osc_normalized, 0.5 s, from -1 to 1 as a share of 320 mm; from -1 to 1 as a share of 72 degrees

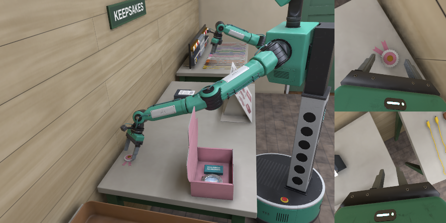R 698 -288 271, 28 2 -96, 8 -100 1, 34. L 590 858 36, 16 42 -89, 94 -35 0, 86. Base. Camera -300 1610 861, 56 -69 -46, -80 -59 -8

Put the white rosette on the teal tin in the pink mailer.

[-0.002, -0.001, 0.001, 0.000, 0.000, 0.000, 0.38, -0.001, 0.001, -0.067, 0.000, 0.000, 0.000, -0.56, 0.000, 0.000, 0.000]
